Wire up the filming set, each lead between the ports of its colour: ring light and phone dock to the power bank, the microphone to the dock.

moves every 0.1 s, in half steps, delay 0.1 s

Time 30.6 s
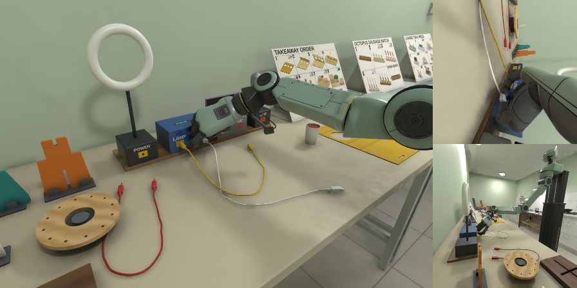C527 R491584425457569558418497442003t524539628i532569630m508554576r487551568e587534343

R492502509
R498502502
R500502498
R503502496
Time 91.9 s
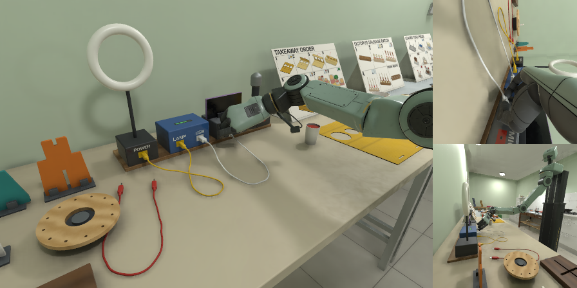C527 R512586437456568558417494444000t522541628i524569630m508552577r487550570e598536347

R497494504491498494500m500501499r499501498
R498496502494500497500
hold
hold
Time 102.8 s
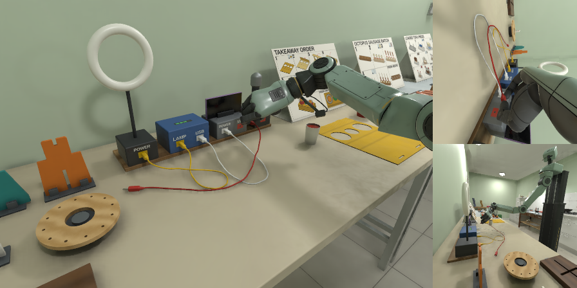C527 R529576439454567558419494441000t523542628i524568631m508554576r487552567e606539346

R500500500
Rt500504498
hold
hold
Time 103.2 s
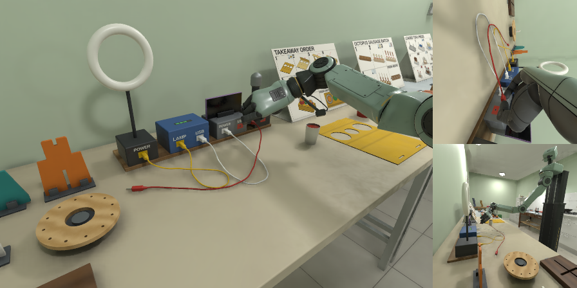C527 R530576440454568558419495441000t523542628i525568631m508554576r487552567e606539347

hold
R498512502
R497526506
R497530508
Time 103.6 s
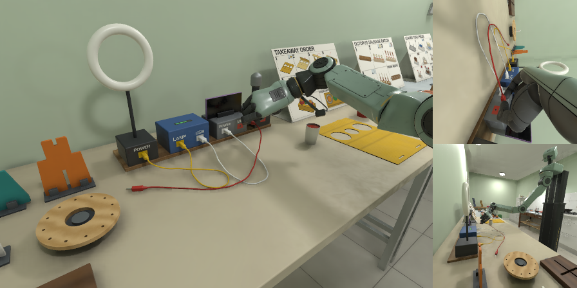C527 R529577440454568558419495441000t523541628i525568631m508554576r487552567e606538347

R497526508
R494522509
R492516511
R490508513
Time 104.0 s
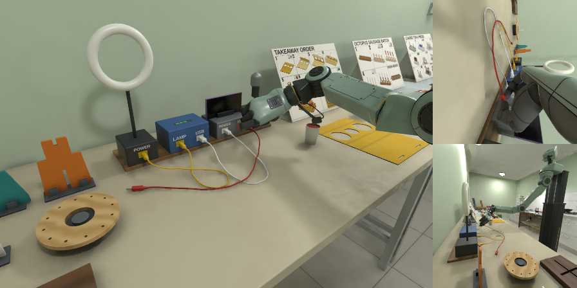C527 R528583442454568558419495441000t523541628i525568631m508554576r487552567e605537349

R490504513
R492500513
R494500511
R494500509
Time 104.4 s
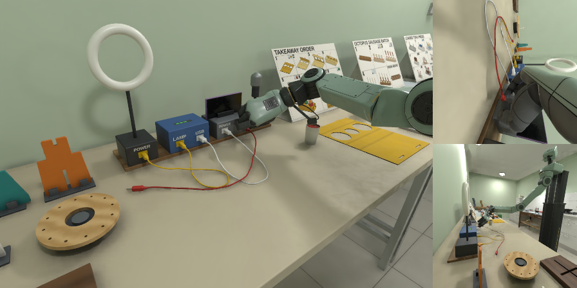C527 R526584445454568558419495441000t523541628i525568631m508554576r487552567e604534352

R495498507
R497500506
Rt501505499i501495497
Rt501506498i501494496
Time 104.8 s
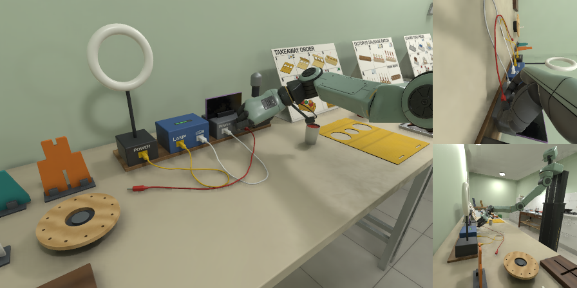C527 R525584446454568557419495441000t523542628i525568631m508554576r487552567e603532354

Rt500507498i501493496
Rt501510496i502490495r500499501
R495500505t501515494i503486492
R492500511t501516493i503485491
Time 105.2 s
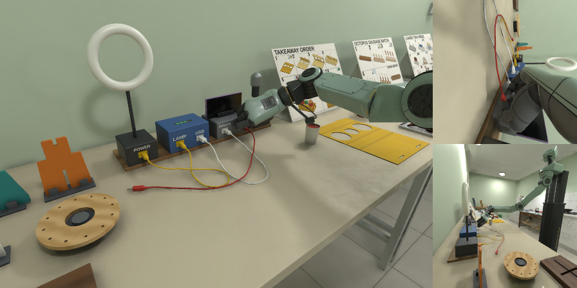C527 R525584446454568558419495441000t523542628i525568630m508554576r487552567e603532354

R490500513t502516492i503484490
R488502512i501484490
R487502516
R487502516
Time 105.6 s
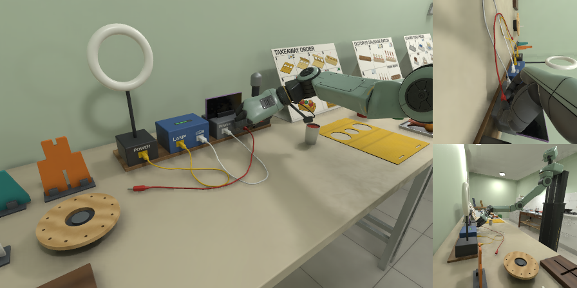C527 R524584448454568558419495441000t524542628i525568630m508554576r487551568e602529356

R488502514
R487502516
hold
hold
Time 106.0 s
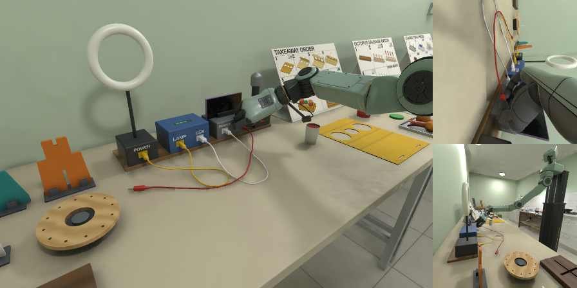C527 R523584449454568557419494441000t525542628i527568630m508554576r487551568e601527359

R493502507
R495500503
R498500500
R500500498
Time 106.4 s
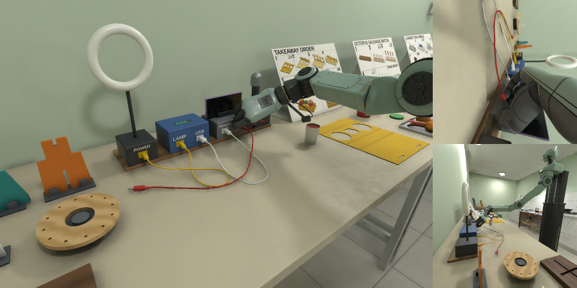C527 R523584449454568558419495442000t525542628i527567630m508554576r487551568e601528358

hold
Rt500515492i501486492r500501499
Rt499511495i500490495m500500499
Rt499508497i500493497
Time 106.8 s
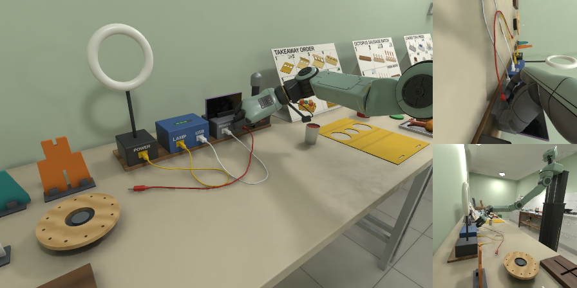C527 R523584449454568558419495441000t524542628i526567630m508554576r487552568e601528357

Rt500507497i501494497
R498500502t500502499i500498499m500500501
Rt501500500i501500500
Rt500499500i500501500
Rt500499500
Rt500499500i500501500
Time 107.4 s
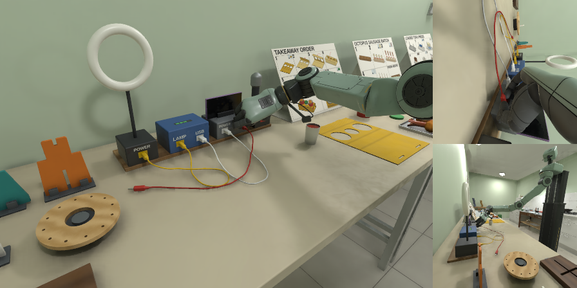C527 R523584449454568558419495441002t523540629i525569631m508554576r487552567e601528357

Rt500497500i500503500
R500500500t500493502i499509500m500499504r500498504
Rt499494500i499507500m500500507r500498506
Rt499498500i499504500m500500507r500499506
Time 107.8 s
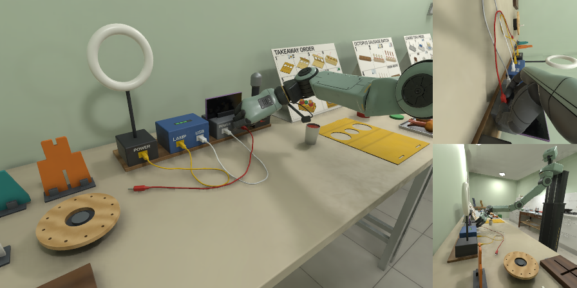C527 R523584449454568558419495441008t523537629i525573631m508554577r487552568e601528358

R503492496t499500499i499502500m500500507r500499507
R508476489m500499506r500499506
R502462474494506501500m500499505r500498505
R485458455483518503500m500500502
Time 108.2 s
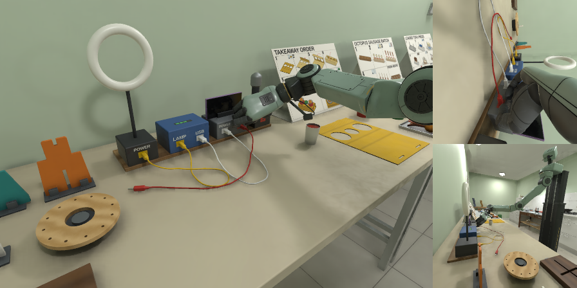C527 R524581447454568557419494442012t522534629i523578631m508553588r487549578e602530356

R466466444473528504500m500500501
R453480440469534505500
R447492441467538505500m500500501
R444498442467538505500
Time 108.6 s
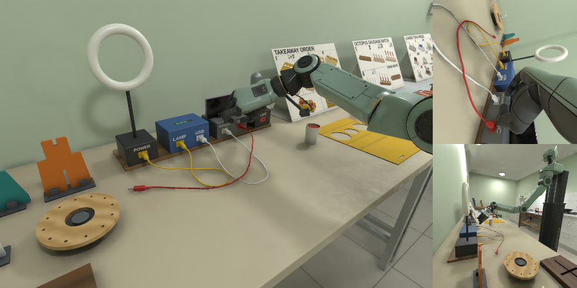C527 R518575437463577553410484460012t522534629i523578631m508552589r487548579e601539345

R444498442469538505500
R447500441468538507500
R447502441468538507500
R447502441468538507500
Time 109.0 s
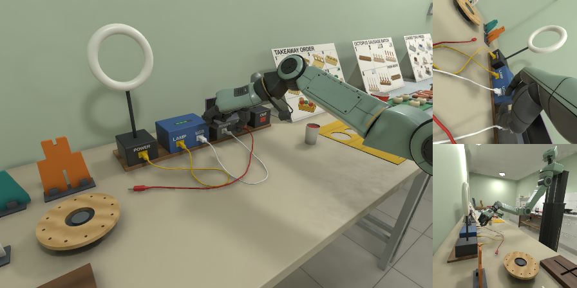C527 R506575422475588539403474497012t522534629i523578631m508552590r487548579e597544335

R449504441470540507500
R448504443472540510500
R448504443472538510500
R451506441472538510500
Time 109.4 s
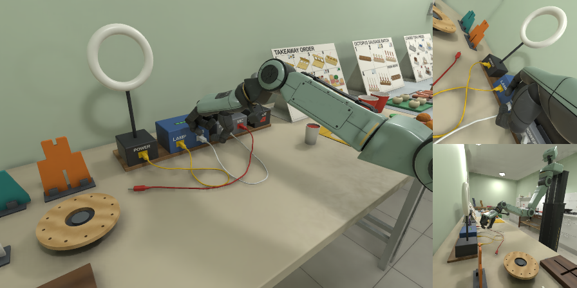C527 R495576408479595525410472532012t522534629i523578631m508552590r487548579e593546327

R451504441472538512500
R451506441474538512500
R451508441474540512500
R453510442474540512500
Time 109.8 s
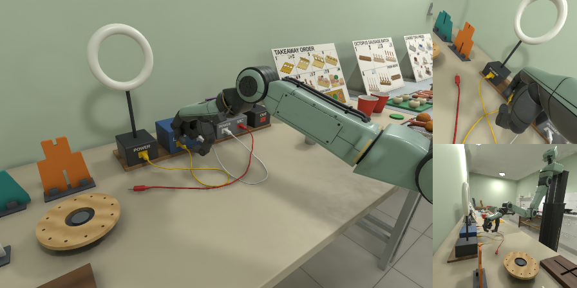C527 R484578394477597511426475562012t522534629i523578631m508552590r487548579e588547320

R452512444474540512500
R452514444474542512500
R452516448475542514500
R455520452475542514500
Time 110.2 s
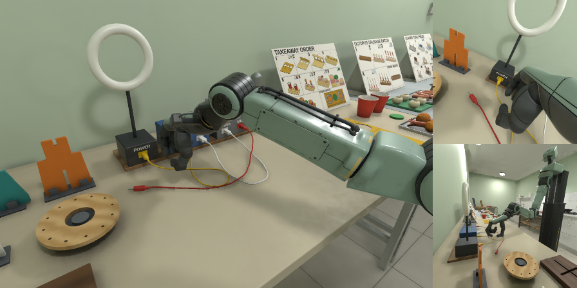C527 R474580383471596501448483583012t522534629i523578631m508552590r487548579e583546315

R460524459478540513500
R466524472482536511500
R475522482485528508500
R483516489489518506500
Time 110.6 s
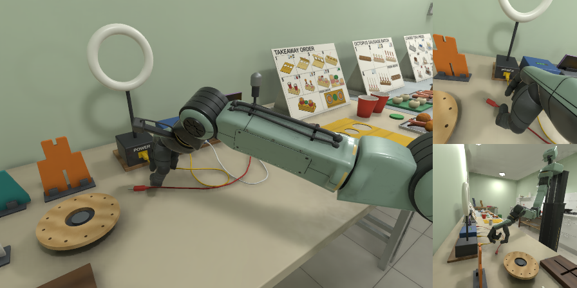C527 R464586373460592495479496598012t522534629i523578631m508552590r487548579e576543312

R489508494493512503500
hold
hold
hold
